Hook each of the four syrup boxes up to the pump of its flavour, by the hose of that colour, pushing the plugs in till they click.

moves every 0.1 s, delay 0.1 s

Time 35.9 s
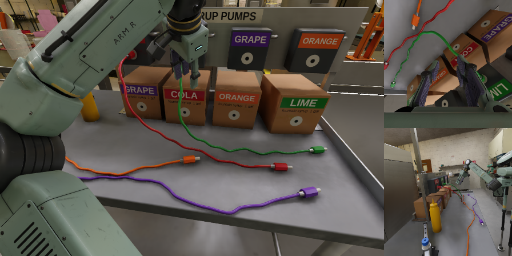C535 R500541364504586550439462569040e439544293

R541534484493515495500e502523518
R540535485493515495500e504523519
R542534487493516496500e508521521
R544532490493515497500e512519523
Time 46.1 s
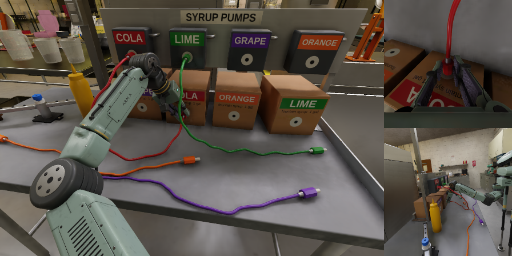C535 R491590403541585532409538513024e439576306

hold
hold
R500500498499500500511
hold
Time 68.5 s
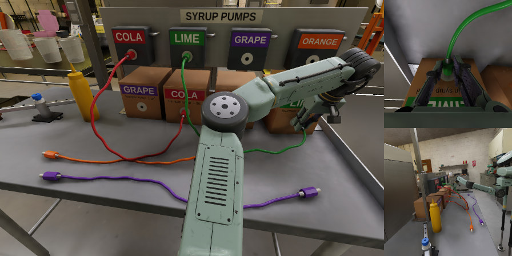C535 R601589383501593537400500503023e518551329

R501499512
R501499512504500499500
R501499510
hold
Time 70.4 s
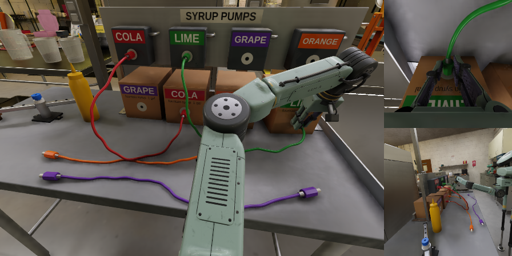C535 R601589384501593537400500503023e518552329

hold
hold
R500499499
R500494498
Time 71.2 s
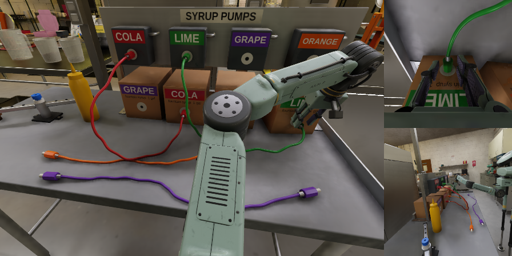C535 R600584382502593536400499506040e518549328

R489494471500518500500
R488500471500519501500
R488502470500519500500e469501500
R488504470499519500500e469504500
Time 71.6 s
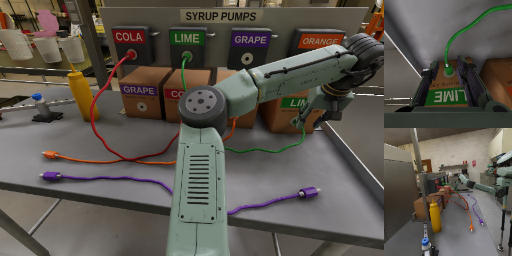C535 R596580370511593536405500530040e505548329

R488505470499519500500e471506500
R488506470499519500500
R487507470499519500500
R487507470499519500500
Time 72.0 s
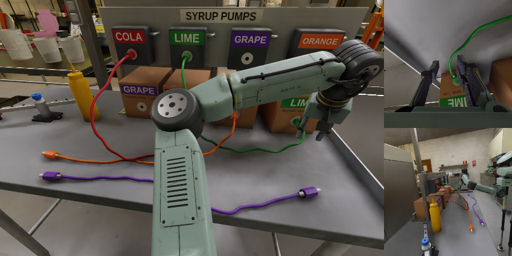C535 R591582357521593531417500556040e492550328

R488507470500519500500
R488507470500519500500e480512499
R487507470499519500500e480512498
R487506471499519501500e482514499
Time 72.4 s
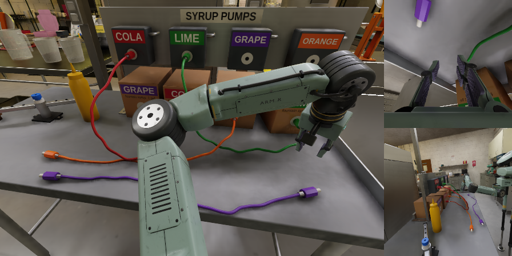C535 R586584344529592525436499577040e482556328

R487506471499519501500e484514499
R488505472499518500500
R488505472499517500500
R490504475499515500500
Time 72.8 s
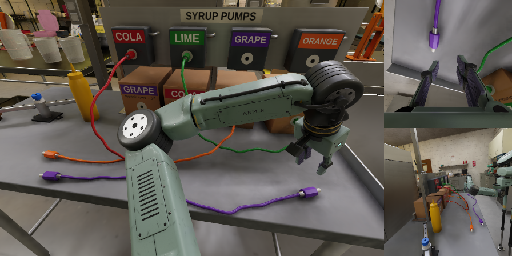C535 R580587331535593516460500592040e475562328

R493503481500512500500
R495502487500508500500
R497501493499505501500
R499500497
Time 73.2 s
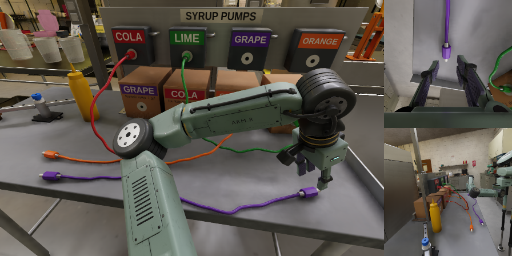C535 R577588323537592509477499597040e471567328

hold
hold
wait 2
R500504500
R500509500
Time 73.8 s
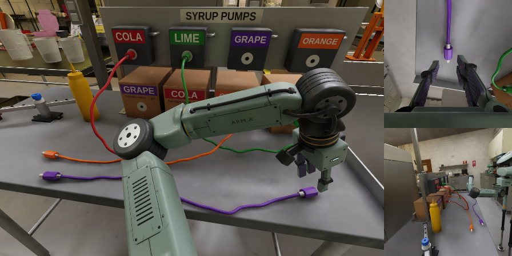C535 R576588322536593507479500598040e472567328

R500517500e494506499
R500523500e493509499
R500523500e494512500
R500519500
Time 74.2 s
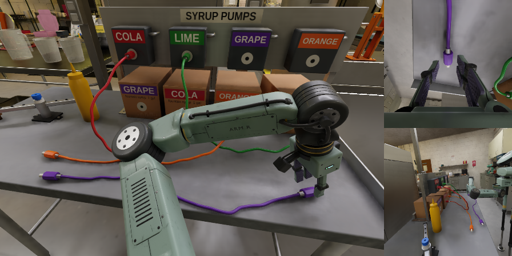C535 R576595322536593508479500598040e470570328

R500513500
R500508500
R500504500
hold
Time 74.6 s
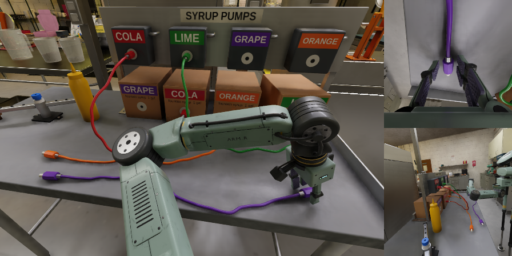C535 R577601322536593508479500598040e469573328

hold
R500500500500500500460
hold
hold
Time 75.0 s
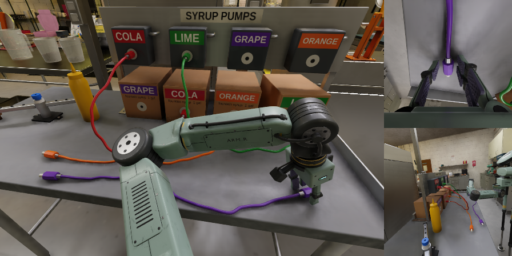C535 R576601322536593508479500598039e469573328

hold
hold
hold
hold
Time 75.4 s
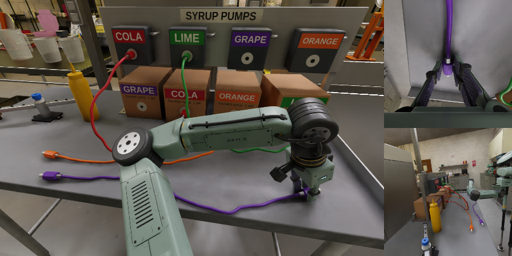C535 R576601322536593508479500598024e469573328

hold
hold
hold
R500493500
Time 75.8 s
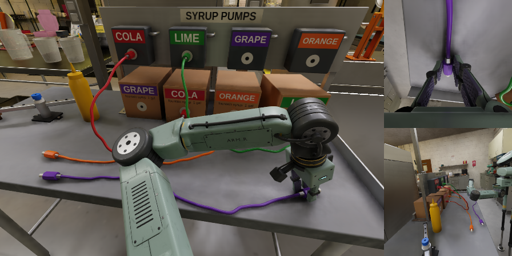C535 R576601322536593508479500598024e469573328

R499485501
R497474505499495499500
R494465510496490499500
R490463518494486498500e495481494
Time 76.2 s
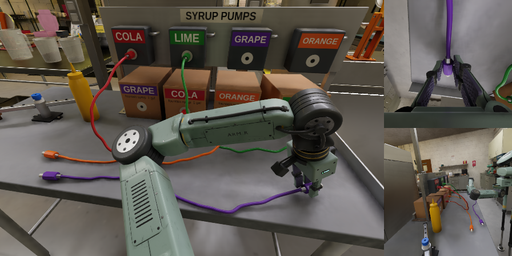C535 R576595323537593508476501597024e469571328

R487465526494484498500
R484466530494483497500
R483468531494482497500
R483470532494482496500
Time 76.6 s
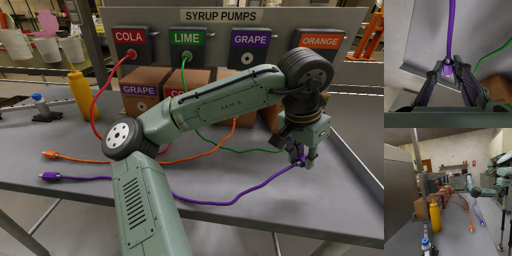C535 R570579333538592508455511589024e467564325

R483470533494483496500e492486492
R482470532495483496500
R481469531495482495500
R481470530496483495500
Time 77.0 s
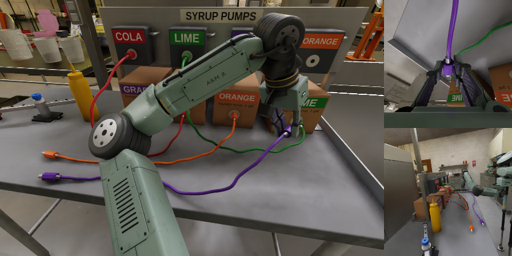C535 R563566347541591510435522573024e463559322

R480470532496483495500
R481471531496483495500
R480470531496482494500e497485492
R480470531497482494500
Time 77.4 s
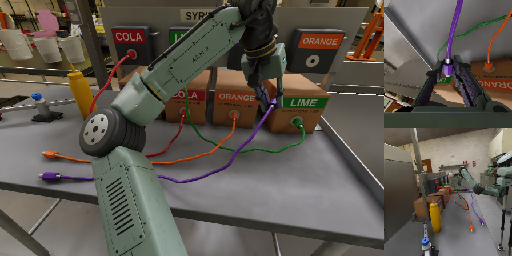C535 R554553360545588514421532552024e462554319

R480471532498482494500
R482473533498483493500
R485476533499484494500
R489482531500486495500
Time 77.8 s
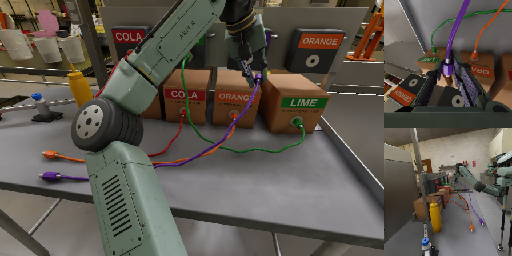C535 R546541374549584523414542528024e463548317

R494488526500489496500e507491499
R499495519500494498500e506494500
R501498513500497499500
hold
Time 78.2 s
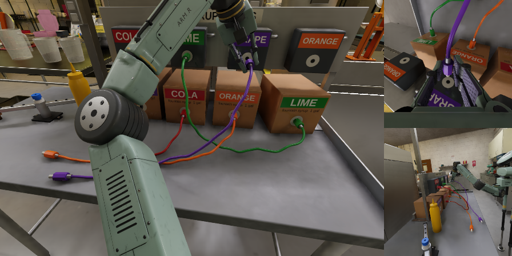C535 R542535385549582530413547514024e466544317

R500500501
R500500500
hold
hold
R501500507
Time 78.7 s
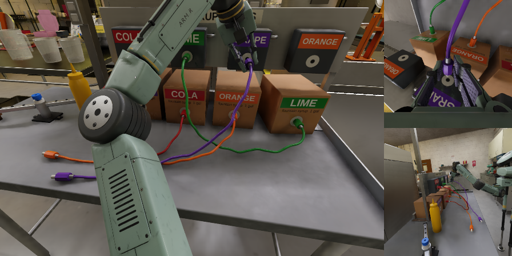C535 R543535387549581530413548513024e467544317

R502499513
R502500514
R502500512500499500500
R501500510
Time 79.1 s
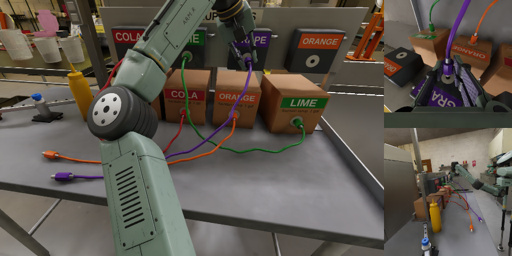C535 R543535391549582530413548513024e470544319

R501499507
R501500505
R501500505
hold
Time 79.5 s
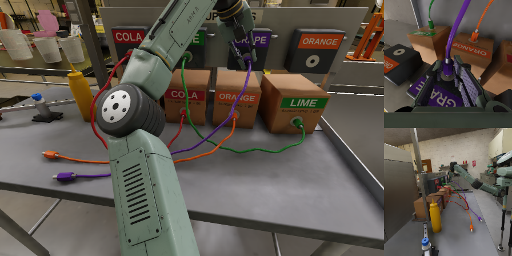C535 R544535394549582530413548513024e474543320

hold
hold
R501500506501499499500
R501500510502499499500
R502500512
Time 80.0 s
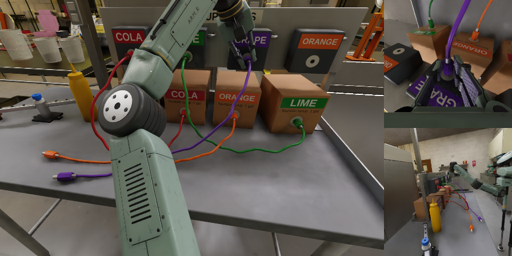C535 R544535396549581530413548513024e474543321

R502499511503499500500
R502499513503498499500
R502499512503498499500
hold
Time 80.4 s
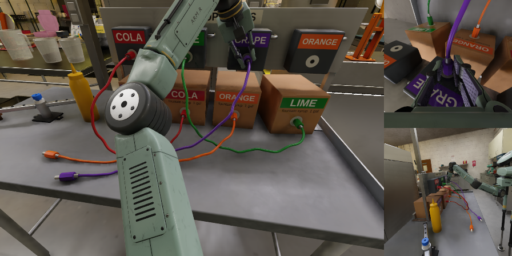C535 R544535398549582531413547513024e477543322

hold
hold
R501499505501499498500
R500500500500500499500e496498497
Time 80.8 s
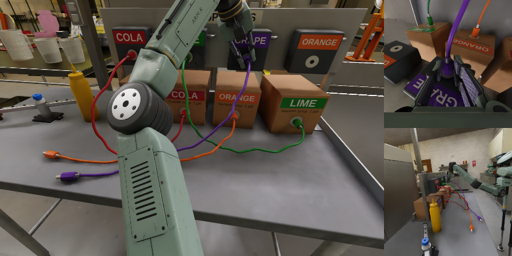C535 R545535399549582530413547513024e477543322

R500500499
R500500499500500499500
hold
hold
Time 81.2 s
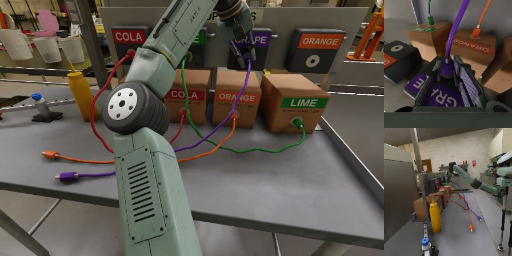C535 R544535398550581530413548513024e476542321

hold
R500499499499501500511
hold
hold
hold
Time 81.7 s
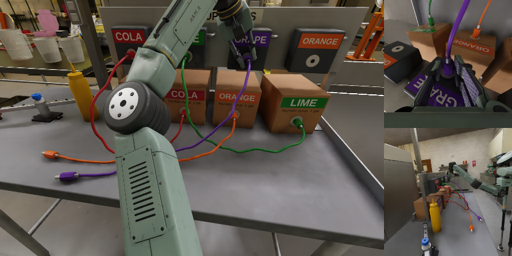C535 R544535398550581529413548513030e476542321

hold
R497495498
R491488496500499500500
R480482489500495501500
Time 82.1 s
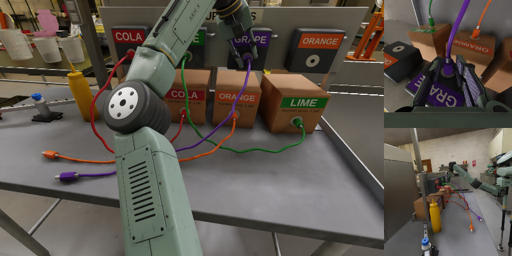C535 R543533397550581529413548513035e476542321

R470482482500490502497
R461493476500486503500
R456504471499483503500e452500472
R455513470498483503500e451503468
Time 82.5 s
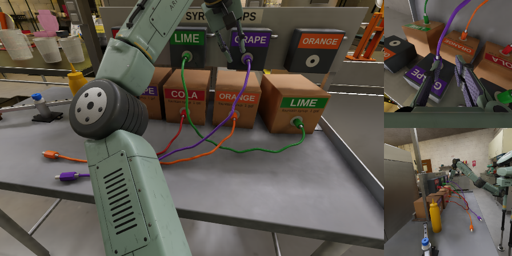C535 R530528389542583537411546499032e467539315

R456517469498483503500
R457519470498482503500
R456520471498482502500
R455520470497482502500e467506465
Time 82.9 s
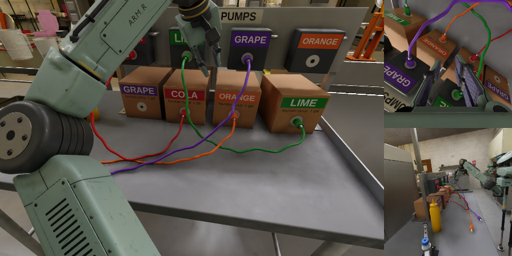C535 R511536375527585546413542474032e447541301

R455520470497482503500e471505463
R455519471497482503500e475504463
R454518472497483502500e477506464
R454518473496483502500e479507464
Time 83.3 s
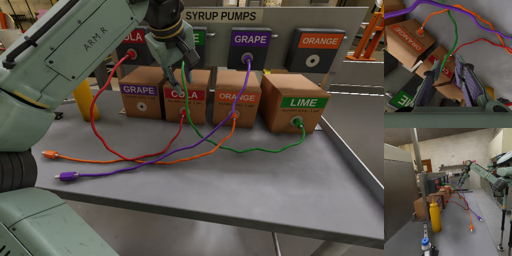C535 R491544363512587549422538451032e433544285

R454519473496482502500
R455521472497482502500
R457522472497482502500
R456523472496482501500e488509463
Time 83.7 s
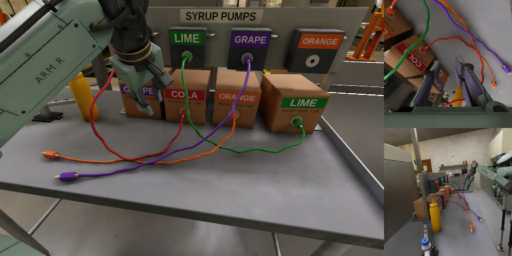C535 R472552351497588546437535431032e425549269

R456522473496482501500e492501455
R456518473497482501500e497494452
R454516473496482501500e498498457
R452517476496482501500e498505467
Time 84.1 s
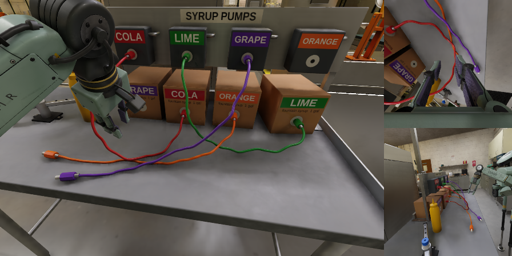C535 R453561339484590540458530415032e421550250

R450521481496482501500e498509474
R453525487497482500500e498509481
R454530492497481500500e498509487
R458532498497482500500e497510494
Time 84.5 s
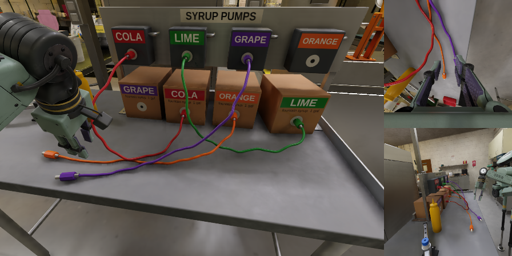C535 R432571331475592530483526405032e420554238

R461533502497484500500e497509500
R468530504497486500500e497508503
R475524504498489500500e498506505
R483516504499492501500
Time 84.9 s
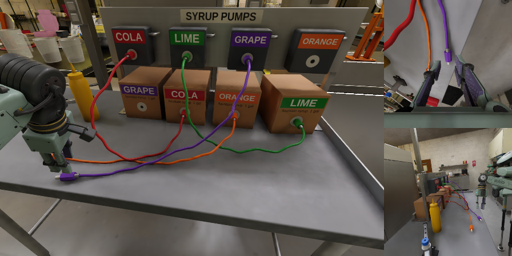C535 R416584332470594519505521402032e419558237

R490509503500495501500
R496504501500498500500
hold
R500500500
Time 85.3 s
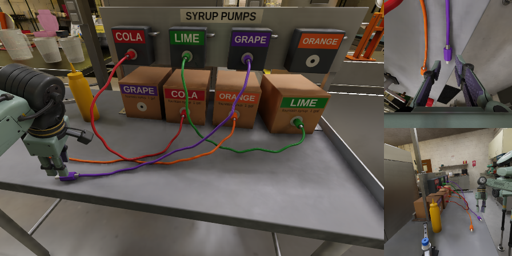C535 R412588333469594516511521403032e418559238

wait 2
R500504501
R500509502
R500516504
R500521505
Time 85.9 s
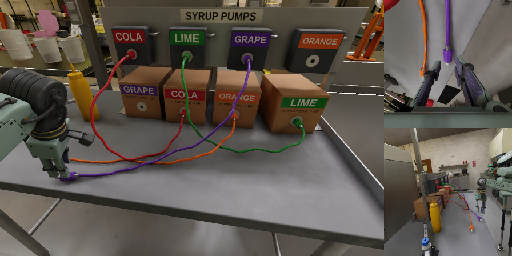C535 R412591333469594516511521403032e418560238

R500522505e498509502
R500519504e499505502
R500513503
R500508502
